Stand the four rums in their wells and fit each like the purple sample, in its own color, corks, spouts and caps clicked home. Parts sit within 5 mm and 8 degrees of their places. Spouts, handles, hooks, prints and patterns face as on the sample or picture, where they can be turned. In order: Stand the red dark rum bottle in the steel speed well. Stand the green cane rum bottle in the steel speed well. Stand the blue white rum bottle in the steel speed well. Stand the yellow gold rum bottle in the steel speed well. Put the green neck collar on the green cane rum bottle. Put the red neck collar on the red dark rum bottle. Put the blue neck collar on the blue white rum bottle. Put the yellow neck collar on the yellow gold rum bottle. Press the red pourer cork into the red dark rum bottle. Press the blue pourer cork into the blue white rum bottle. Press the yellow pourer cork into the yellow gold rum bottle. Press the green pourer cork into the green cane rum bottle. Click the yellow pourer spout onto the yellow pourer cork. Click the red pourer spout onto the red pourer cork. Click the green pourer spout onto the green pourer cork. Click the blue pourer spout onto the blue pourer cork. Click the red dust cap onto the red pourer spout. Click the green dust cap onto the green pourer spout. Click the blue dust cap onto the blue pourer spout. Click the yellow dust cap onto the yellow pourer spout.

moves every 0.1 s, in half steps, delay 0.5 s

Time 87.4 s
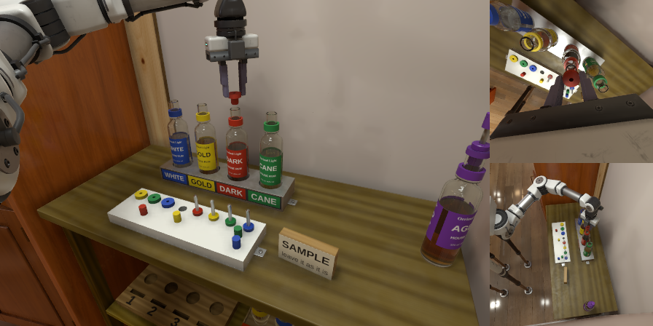C529 R494546420500600500595500532030e411501386

hold
hold
R500506502
R500514502
R500518502
R500518502
R498514500
R498512500
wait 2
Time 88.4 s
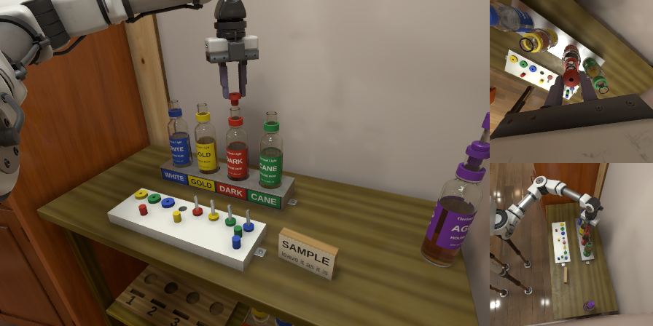C529 R494548420500600500595500532030e411502386

hold
R500508500
R500514500
R500518500
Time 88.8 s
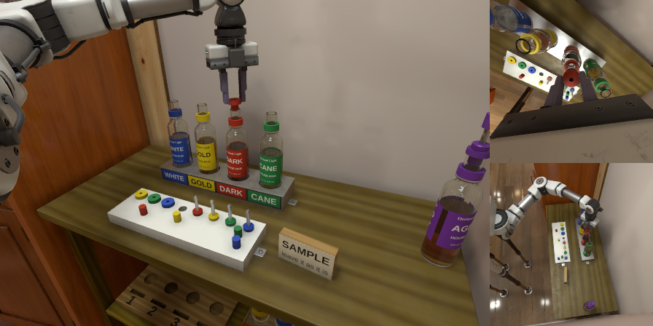C529 R494551420500600500595500532030e410503386

R502518500
R500522500
R500532500
R500540502
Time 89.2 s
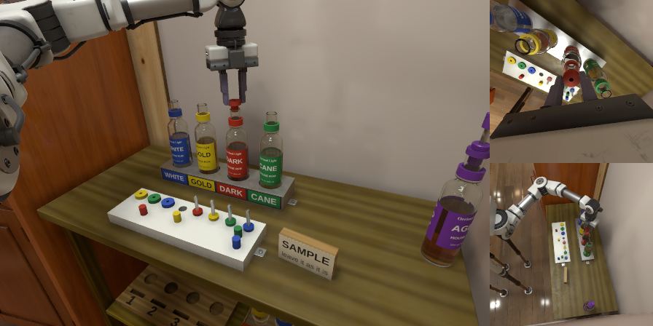C529 R494551420500600500595500532030e410504386

R502546502
R500548502
R500546502
R500534502
